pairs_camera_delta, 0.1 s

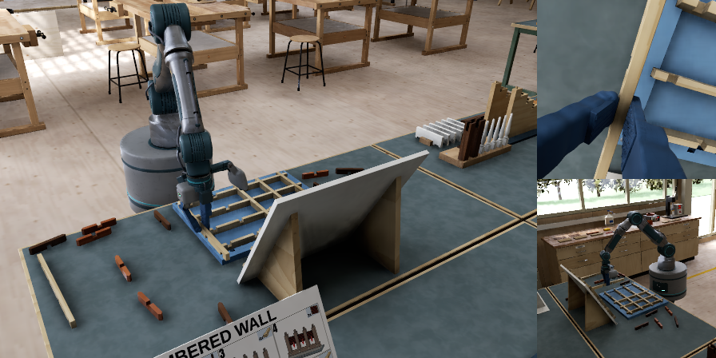R -184 136 1351, 2 88 47, 85 -27 46, 11. Base. Camera 825, 0 -88 -47

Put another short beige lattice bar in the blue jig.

position x=+30 y=-26 z=+47 rotation rx=+0.4 ry=+0.1 rz=-0.2 grip=-11 | base forward=+0 left=+0 turn_left=+0.0
